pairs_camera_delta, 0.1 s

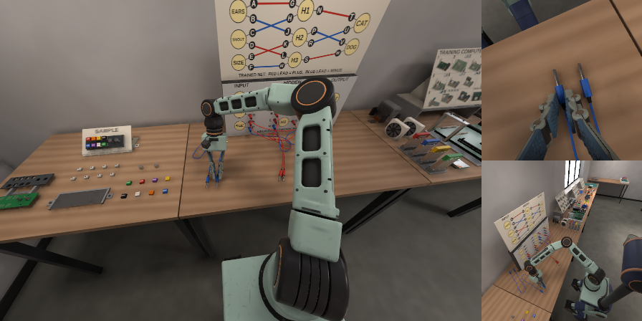R -104 61 710, -1 91 41, -100 -1 0, 13. Base. Head -7 47. Camera 592, 0 -68 -74

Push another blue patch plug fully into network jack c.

position x=+2 y=-22 z=-18 rotation rx=+0.0 ry=+2.0 rz=+2.2 grip=-13 | base forward=+0 left=+0 turn_left=+0.0 | head pan=+0.0 tilt=-0.1
